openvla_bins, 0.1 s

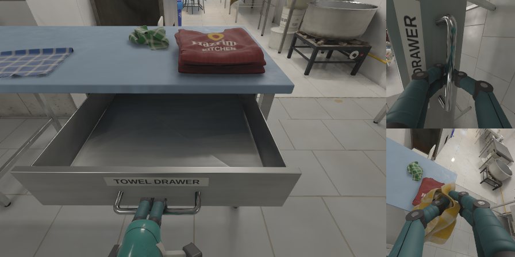R 126 -524 115, 4 -9 100, 87 -49 -8, 0, tips 0 -9 146, 12 4 148, -12 6 147. L -71 160 373, 1 -14 99, -1 99 14, 0, tips 0 4 144, 12 -1 146, -12 -2 145. Base. Head 0 40. Camera 1055, 0 -76 -65

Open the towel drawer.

128 128 128 128 128 128 1 128 128 128 128 128 128 128 128 128 128 131 125 128 128 128 0 128 128 128 128 128 128 128 128 128 128 128 128 128 128
